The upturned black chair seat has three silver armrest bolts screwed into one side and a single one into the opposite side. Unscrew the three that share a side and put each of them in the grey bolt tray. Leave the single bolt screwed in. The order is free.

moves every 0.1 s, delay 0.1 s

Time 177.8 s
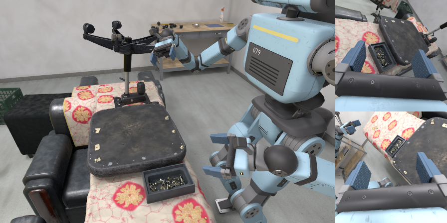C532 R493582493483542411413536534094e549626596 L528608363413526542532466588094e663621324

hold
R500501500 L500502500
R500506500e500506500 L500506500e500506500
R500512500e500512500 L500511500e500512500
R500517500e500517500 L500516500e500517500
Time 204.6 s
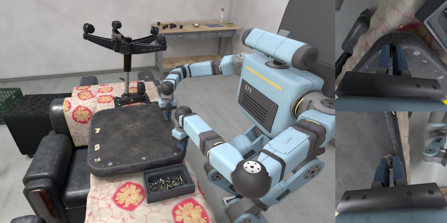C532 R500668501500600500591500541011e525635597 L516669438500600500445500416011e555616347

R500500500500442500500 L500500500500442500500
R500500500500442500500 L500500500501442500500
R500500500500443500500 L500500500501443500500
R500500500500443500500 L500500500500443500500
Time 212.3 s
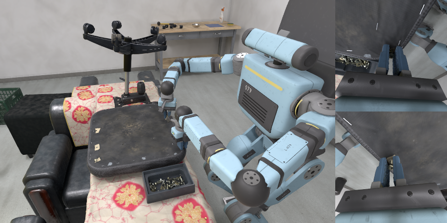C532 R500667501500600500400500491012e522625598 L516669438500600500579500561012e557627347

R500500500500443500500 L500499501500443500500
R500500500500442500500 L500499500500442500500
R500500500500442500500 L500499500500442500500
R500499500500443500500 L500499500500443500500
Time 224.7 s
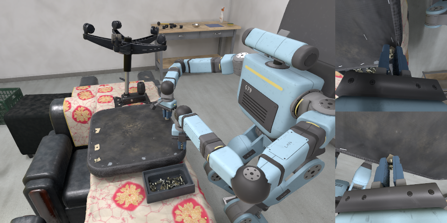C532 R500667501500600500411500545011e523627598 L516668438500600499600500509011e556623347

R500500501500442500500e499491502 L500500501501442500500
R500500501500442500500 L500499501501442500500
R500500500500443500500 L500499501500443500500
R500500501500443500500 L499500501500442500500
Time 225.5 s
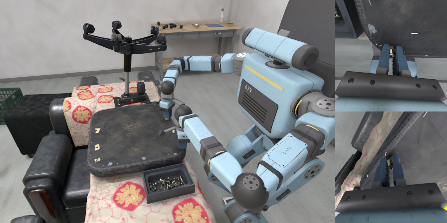C532 R500667501500600500475500403011e522622598 L516668438500600500469500595011e558631348

R500499500500442500500 L499498500500442500500
R500498500500442500500 L499498500500442500500
R500498500500442500500 L499498500500442500500e501507502
R500498500500442500500 L500498500500442500500
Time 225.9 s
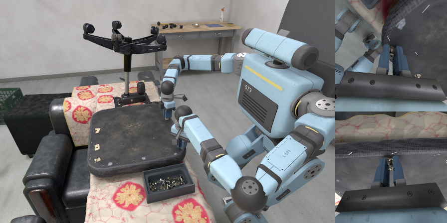C532 R500667501500600500560500420011e522620598 L516668439500600500406500535011e559636349

R500498500500447500500 L500497500500447500500
R500497500500467500500 L500497500500468500500
L500497500500489500500
R500498500
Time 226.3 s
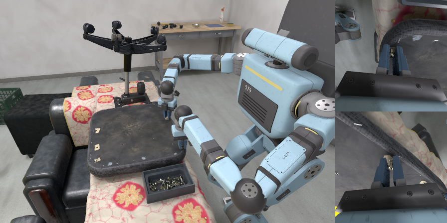C532 R500667501500600500592500460011e522619598 L516668439500600500401500484011e559639350

L500498500
R500498500500501500510 L500498500500501500510
R500499500500504500500e500497501 L500499500500504500500
R500500500500510501500e500497501 L500500500500511500500
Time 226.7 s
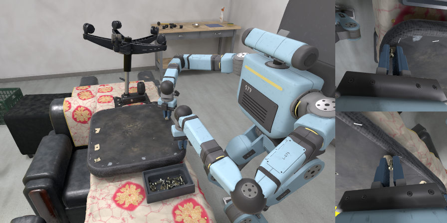C532 R500667501500600500591500458018e521618598 L516668439500600500401500487021e559639350

R500500500500529500500 L501500500500530500500
R500501500500548500500 L500501500500548500500
R500501500500556500500 L499500500500555500500
R501500500500557500500 L501501500500557500500
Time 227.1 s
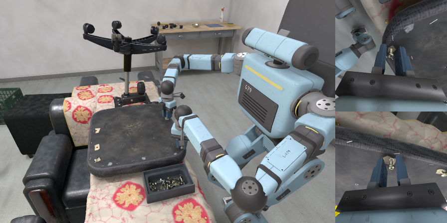C532 R500667501500600500548500412021e522620598 L516668439500600500412500548021e558635349

R500500500500557500500 L501500500500557500500
R500500500500557500500e500501500 L500500500500557500500
R500500500500557500500 L499499500500557500500
R500500500500557500500 L500500500500557500500
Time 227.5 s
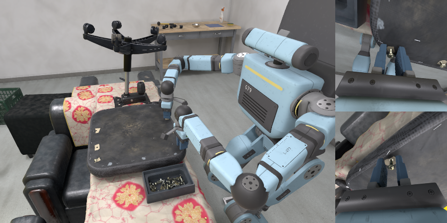C532 R500667501500600500462500407021e522621598 L516668439500600500482500598021e557630348

R500500500500557500500 L500500500500557500500
R500500500500556500500 L500500500500557500500
R500500500499557500500 L500500500501557500500
R500500500500557500500 L500500499500556500500
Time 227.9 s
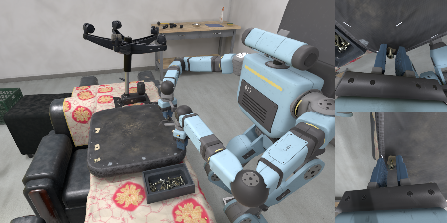C532 R500667501500600500404500471021e522624598 L516668439500600500565500576021e557626347

R500500500500557500500e501503501 L500500500500557500500
R500500500500557500500 L500499500500557499500
R501500500500557500500 L500500500500557500500
R501500500500557500500 L500500500500557500500
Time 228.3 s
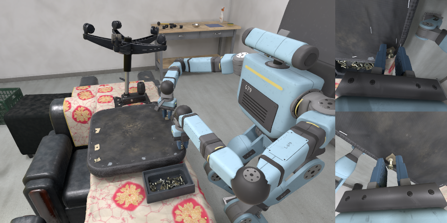C532 R500667501500600500417500556021e523627598 L516668439500600500600500498021e556622347

R500500500500557500500 L500500500500557500500
R500501500500557500500 L500500500500557500500
R500500500500557500500 L500500500500557500500
R500500500500556500500e500503498 L500499500500557500500
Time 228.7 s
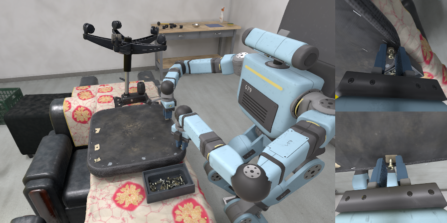C532 R500667501500600500491500600021e524630598 L516668439500600500561500421021e556619347

R500500500500557500500 L500500500500557500500
R500500500500557500500 L500500500500557500500
R500500500500557500500 L500500500500557500500
R500500500500557500500 L500500500500557500500
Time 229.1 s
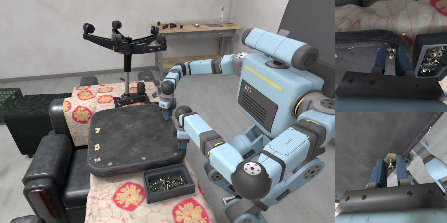C532 R500667501500600500571500570021e524633597 L516668439500600500477500403021e556617346

R500500500500557499500 L500500500500556500500
R500500500500553499479 L500500500499553500479
R500500500501532500500 L500500500499533500500
R500500500500510500500
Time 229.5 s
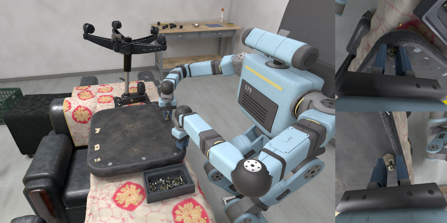C532 R500667501500600500600500506019e525637596 L516668439500600500419500442013e555615347

hold
R500500500500500500500 L500500500500500500500
hold
R500500500500496500500 L500500500500496500500
R500500500500475500500e498492501 L500500500500475500500
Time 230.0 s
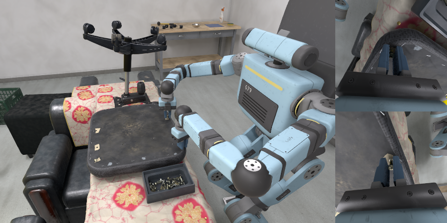C532 R500667501500600500600500505012e525636596 L516668439500600500419500442012e555615347

R500500500500453500500 L500500500500453500500
R500500500500444500500 L500500500500444500500
R500500500500442500500 L501500500500442500500e500503501
R500500500500442500500 L501500500500442500500
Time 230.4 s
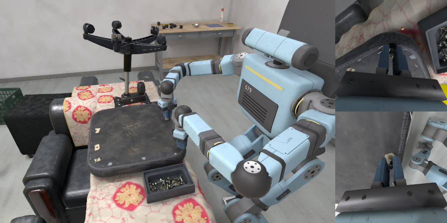C532 R500667501500600500572500569012e524632597 L516668438500600500476500403012e555617347

R500500500500442500500 L501500500500443500500
R500500500500443500500 L501500501500443500500
R500500500500443500500 L501500501500442500500
R501500500500442500500 L501500501500442500500
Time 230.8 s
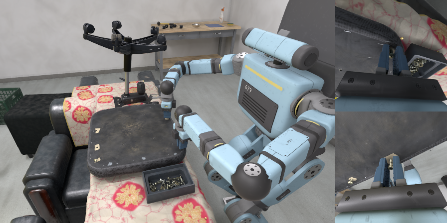C532 R500667501500600500492500600012e523630597 L516668438500600500561500421012e556619347

R501500501499442500500e499491502 L501500501500442500500
R500500501499442500500 L500500501500442500500
R500500501500442500500 L500500501500443500500
R500500501500442500500 L500500501500443500500e501505500
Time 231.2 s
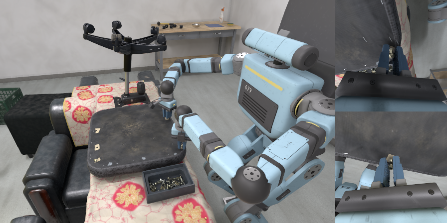C532 R500667501500600500417500555012e523626598 L516668438500600500600500498012e556623347

R500500501500443500500 L500500501500442500500
R500500501500443500500 L500500501500442501500
R500500501500442500500 L500500501500442501500
R500500501500442500500 L499499501500442500500
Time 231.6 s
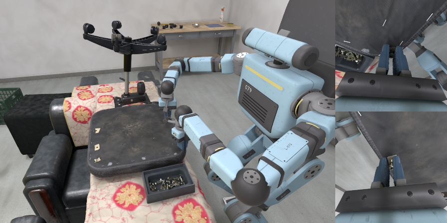C532 R500667501500600500405500470012e522624598 L516668438500600500564500577012e557626347

R500500501500442500500e499491502 L499499501500442500500
R500500501500442500500 L499499501500442501500
R499500501500442500500 L499499501500443501500
R499499501500442500500 L499499500500443500500
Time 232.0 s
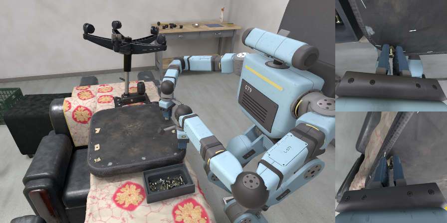C532 R500667501500600500465500406012e522621598 L516668438500600500480500598012e558631348

R499499500500443501500 L499498500500442500500
R499499500500443501500 L499498500500442500500
R499499500500443500500 L499498500500442500500e501507502
R499498500500442500500 L500498500500442500500
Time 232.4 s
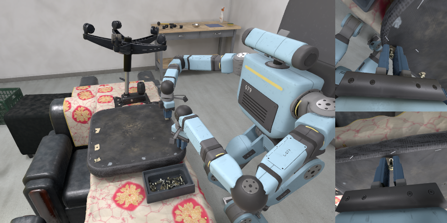C532 R500666501500600500551500414012e522620598 L516668439501600500411500545012e559635349

R500498500500446501500e499492500 L500497500500446500500
R500498500500467501500 L500497500500468500500
L500497500500490500500
hold
